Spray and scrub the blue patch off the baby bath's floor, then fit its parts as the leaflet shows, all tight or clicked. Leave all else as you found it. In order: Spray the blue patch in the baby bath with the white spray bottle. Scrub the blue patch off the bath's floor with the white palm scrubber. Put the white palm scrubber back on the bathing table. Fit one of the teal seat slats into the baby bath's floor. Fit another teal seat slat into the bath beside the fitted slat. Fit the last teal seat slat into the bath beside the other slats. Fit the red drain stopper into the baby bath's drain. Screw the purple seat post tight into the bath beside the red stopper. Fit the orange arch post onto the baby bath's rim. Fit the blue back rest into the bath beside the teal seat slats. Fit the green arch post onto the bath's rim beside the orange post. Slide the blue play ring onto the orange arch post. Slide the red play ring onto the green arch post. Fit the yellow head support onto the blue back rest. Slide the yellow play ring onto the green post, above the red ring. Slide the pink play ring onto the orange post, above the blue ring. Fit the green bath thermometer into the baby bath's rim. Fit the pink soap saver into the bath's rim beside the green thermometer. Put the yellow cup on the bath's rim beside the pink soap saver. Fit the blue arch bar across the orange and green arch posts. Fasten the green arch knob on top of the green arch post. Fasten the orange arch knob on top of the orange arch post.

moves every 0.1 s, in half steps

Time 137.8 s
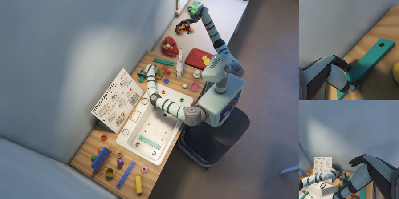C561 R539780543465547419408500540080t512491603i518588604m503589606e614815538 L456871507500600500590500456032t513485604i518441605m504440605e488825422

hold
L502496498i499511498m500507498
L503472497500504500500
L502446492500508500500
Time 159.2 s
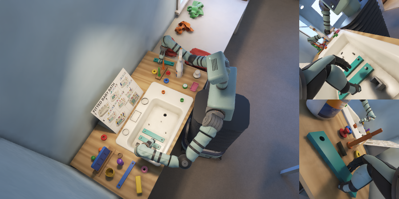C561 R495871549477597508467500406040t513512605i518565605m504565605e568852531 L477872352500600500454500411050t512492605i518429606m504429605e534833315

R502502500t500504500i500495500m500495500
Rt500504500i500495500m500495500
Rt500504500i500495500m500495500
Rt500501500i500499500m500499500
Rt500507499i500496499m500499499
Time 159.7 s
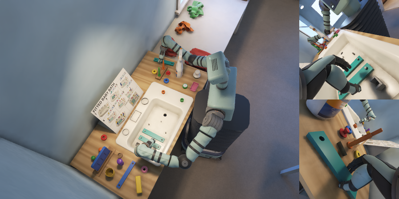C561 R495871549477597508467501406033t513514605i518560606m504560606e568852531 L477872352500600500454500411050t512492605i518429606m504429605e534833315

Rt501514497i500493498m500497498
Rt501518496i499490497m500495498
R502496500 L502500502
R502472498500502502500t501517496i499488497m500493498 L498500518
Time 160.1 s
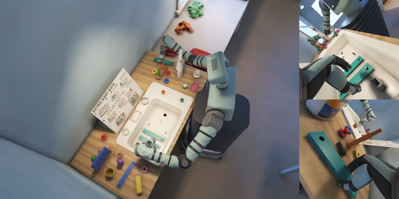C561 R495870549477597508466500406031t513516604i517560605m503560605e568852532 L477872352500600500454500411050t512492605i518429606m504429605e533833315

R503444497500508502500 L496500538
R503422495500518500500m500494499e500478520 L493500554
R506404491498526500500e499472524 L489500563
R506398489498532500500e502466529 L489502561502500502500
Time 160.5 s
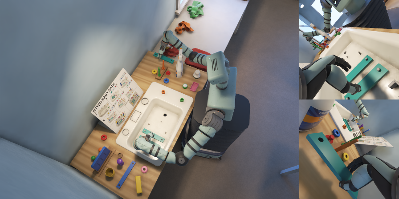C561 R496851547479597512452500412031t513516604i517560605m503560605e569848536 L475872365500600500453500411050t512492605i518429606m504429605e529835320

R504396489498534500500e501458533 L492500547
R505396487498534502500e497450532 L498500526
R507396487500532502500e495444532
R507396487500532500500e493434531 L502500498500500500500
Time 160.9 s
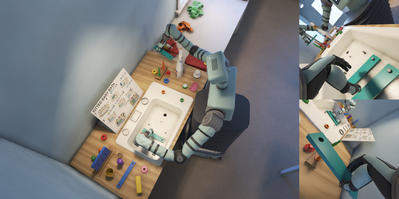C561 R497828545482597517431500428031t513516604i517560605m503560605e569837544 L474872370500600500453500412050t512492605i518429606m504429605e527837323

R505398487498534500500e490428528
R504398489498534500500e492420527
R504398489498534502500e491416523
R508400483498534502500e490414516
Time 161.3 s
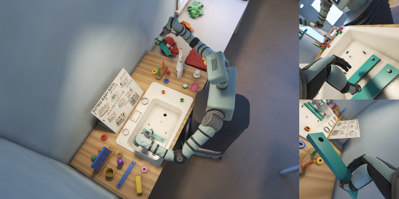C561 R497807543487597520416500446031t513516604i517560605m503560605e568820550 L474872370500600500453500412050t512492605i518429606m504429605e527836323

R512410472500534500500e496416511
R520444445500534502500e504438509
R525482421498532502500e507460506
R524508425498526500500
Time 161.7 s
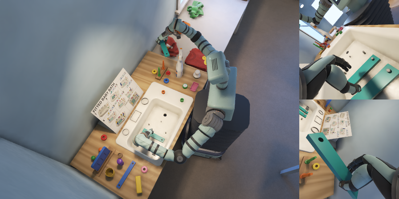C561 R501794531492597523405500469031t513516604i517560605m503560605e569806553 L474872370500600500453500412050t512492605i518429606m504429605e527836323

R520516443498520500500
R511512470498510500500
R504506491
hold
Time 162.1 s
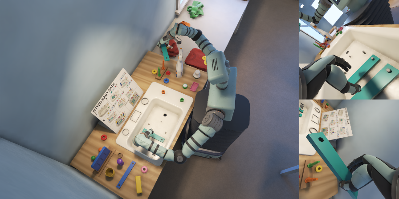C561 R503796523495597524402500479031t513516604i517560605m503560605e571803553 L474872370500600500453500412050t512492605i518429606m504429605e527836323

hold
B500501500
B496509500
B489523498
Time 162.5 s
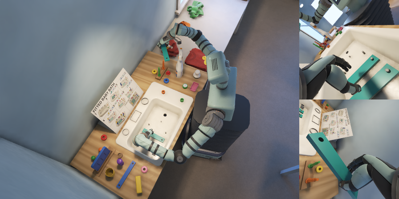C561 R503797523495597523402500478031t513516604i517560605m503560605e571803552 L474872369500600500453500412050t512492605i518429606m504429605e527836321

B484534497
B483537497
L502504492 B486532498
B491519498
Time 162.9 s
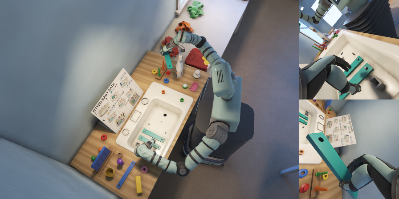C561 R509795503495597524402500479031t513516604i517560605m503560605e575803536 L477872350500600501453501412050t512492605i518429606m504429605e530836306

hold
hold
hold
hold
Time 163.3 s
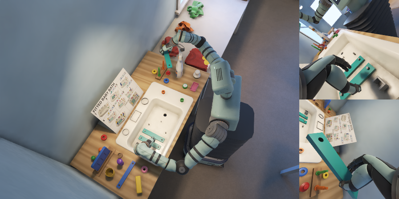C561 R508797507495597522402500479031t513516604i517560605m503560605e576803535 L477872353500600500452500412050t512492605i518429606m504429605e529836305

hold
hold
hold
Rt500517496
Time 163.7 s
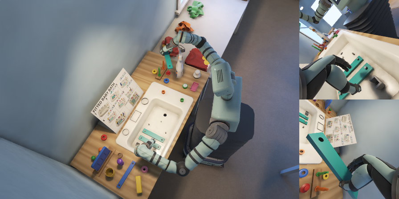C561 R508796505495597523402500479031t513516604i517560605m503560605e576803535 L477872351500600500453500412050t512492605i518429606m504429605e530836305

hold
hold
R501474486500496500500
R498446473500494500500
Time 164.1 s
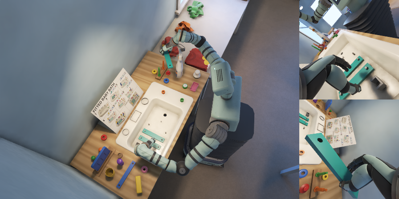C561 R508792504495597523403500477031t512516604i517559605m503560605e575801534 L477872352500600500452500412050t512492605i518429606m504429605e530836305

R491430457500490500500
R486426440500488500500e450440465
R483434425500486502500e442446455
R480448412500486502500e440456448
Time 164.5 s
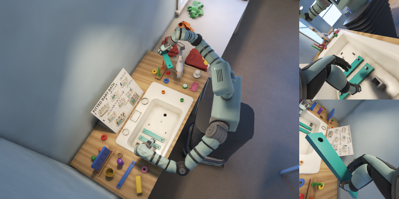C561 R504777489493597523405500468031t512516604i517559605m503560605e565788527 L477872352500600500452500412050t512492605i518429606m504429605e530836305

R479468406500488502500
R478484401500488502500
R477496399500486500500
R477500397498488500500e443490433
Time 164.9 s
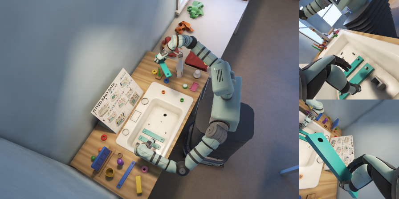C561 R498774467491597523409501459031t512516604i517559605m503560605e554781515 L477872352500600500452500412050t512492605i518429606m504429605e530836305

R477502399498488502500e444500429
R477504399500488502500e450496426
R477502399500488502500e457494423
R477502399498488502500e458500417
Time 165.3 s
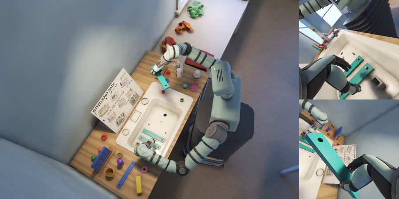C561 R492774447489597522412501452031t512516604i517559605m503560605e543779499 L477872352500600500452500412050t512492605i518429606m504429605e530836305

R476502401498488502500e463504414
R476504401500488502500e470502412
R476508401500488502500e478504413
R478520403498486502500e480514414
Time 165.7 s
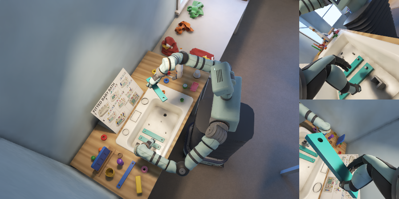C561 R486775423487597521417501445031t512516604i517559605m503560605e536778479 L477872352500600500452500412050t512492605i518429606m504429605e530836305

R482540414498484502500e483532429
R483564427498484502500t502517497i500489498m500493498
R487584448498486502500
R493598468500486502500
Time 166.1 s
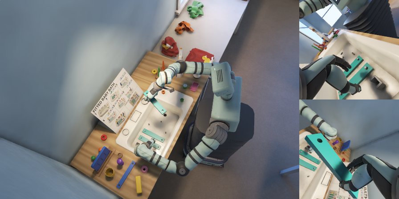C561 R481790405484597519424500435031t512516605i517559606m503560605e532788467 L477872352500600500452500412050t512492605i518429606m504429605e530836305

R497604483500486502500
R500604492498488500500
R501606494498488500500e500562520
R501608494500488500500e504564519
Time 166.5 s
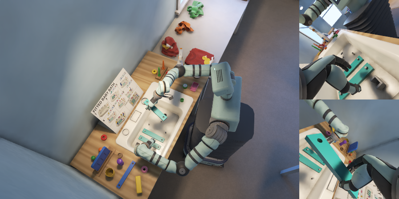C561 R481814403482597517431500427031t512516605i517559606m503560605e532805471 L477872352500600500452500412050t512492605i518429606m504429605e530836305

R501606494500488500500
R501606494498488500500
R501606494498488500500e511552515
R501606494500490500500e514544513
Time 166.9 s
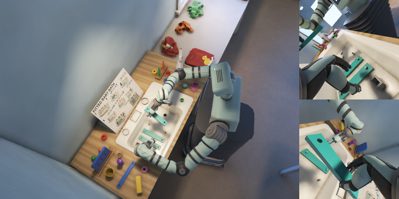C561 R480838401481597515438500422031t512516605i517559606m503560605e534820474 L477872352500600500452500412050t512492605i518429606m504429605e530836305

R501604496500490500500
R501606494500488500500
R501606494500488500500
R501604494500488500500
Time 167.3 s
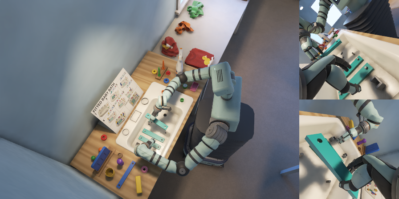C561 R480859399480597514444500417031t512516605i517559606m503560605e538832474 L477872352500600500452500412050t512492605i518429606m504429605e530836305

R501604494500488500500
R501600494498490500500
R501584496498492500500
R501560496500492502500
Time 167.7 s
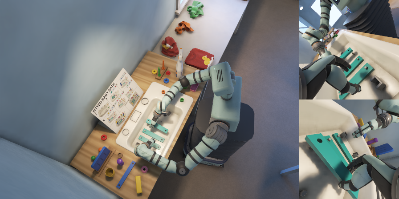C561 R479882398479597512452500412031t512516605i517559606m503560605e543842471 L477872352500600500452500412050t512492605i518429606m504429605e530836305

R502532498
hold
hold
R502500502
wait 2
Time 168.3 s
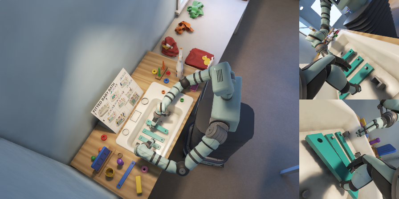C561 R479884397478597511453500412031t512516605i517559606m503560605e544843471 L477872352500600500452500412050t512492605i518429606m504429605e530836305

hold
R502500498499500496500
R501504496496500489500
R501508496495498487500
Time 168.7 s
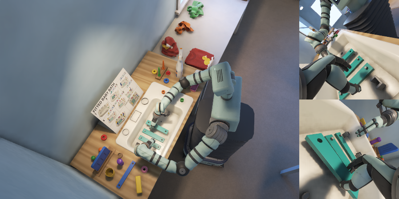C561 R479885397484598510453501412031t512516605i517559606m503560605e544843469 L477872352500600500452500412050t512492605i518429606m504429605e530836305

R502506498496498491500
R502506500499500496500
R502508500
R504508501
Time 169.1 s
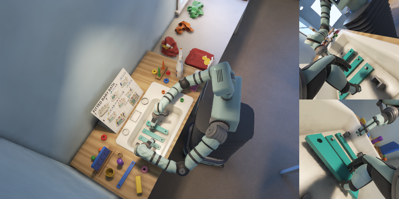C561 R479887396487599509453502412031t512516605i517559606m503560605e543842468 L477872352500600500452500412050t512492605i518429606m504429605e530836305

R504510501
R502510502
R502510502
R504512501
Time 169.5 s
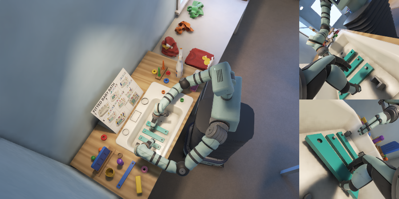C561 R479889396487599509453502411031t512516605i517559606m503560605e544843468 L477872352500600500452500412050t512492605i518429606m504429605e530836305

R504512501
R502510502
R502510502
R502510500
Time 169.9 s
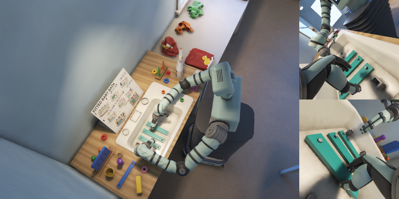C561 R479891396487599509453502412031t512516605i517559606m503560605e544844467 L477872352500600500452500412050t512492605i518429606m504429605e530836305

R502510500
R503510503
hold
R502502500
R502502500
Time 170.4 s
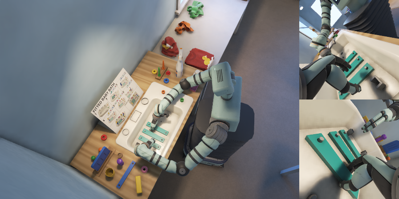C561 R479893396487599509453502412031t512516605i517559606m503559605e545845467 L477872352500600500452500412050t512492605i518429606m504429605e530836305

hold
Rt502514497i500491498m501496499
Rt501505499i500497499m500498499
R502500500t500499500i500501500m500501500
Rt500499500
Rt500499500i500502500m500502500
Rt500498500i500503500m500503500
Rt500496500i500506500m500505500
Rt500492500i500510500m500509500
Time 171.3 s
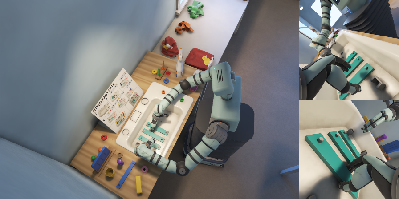C561 R479893396487599509453502412038t512512605i518563606m503563605e545845466 L477872352500600500452500412050t512492605i518429606m504429605e530836305

R503496503t500495500i500508500
R503474503
R502448502i500501500
R503422507500504500500t500501500
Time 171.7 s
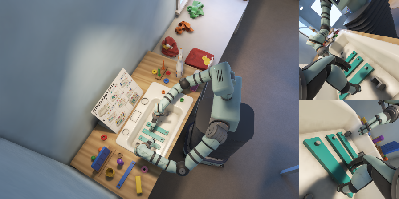C561 R479888396487599509453502412050t512507605i518571606m503570605e543843468 L477872352500600500452500412050t512492605i518429606m504429605e530836305

R504404509498508500500
R504396511498510500500
R506396511498510498500
R506396511498510498500
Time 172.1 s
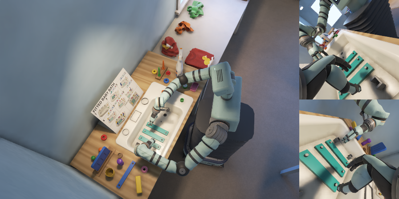C561 R480864399488599508447501415050t512508605i518571606m503571605e539834473 L477872352500600500452500412050t512492605i518429606m504429605e530836305

R506396511498510500500
R506396511498510500500
R504396511498510498500
R504396511498510498500
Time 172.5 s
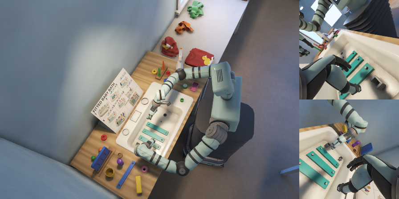C561 R480843401489599508441500419050t512508605i518571606m503571605e535821475 L477872352500600500452500412050t512492605i518429606m504429605e530836305

R506394511498512498500
R506396511500512498500
R505396513500510500500
R505396513498510500500
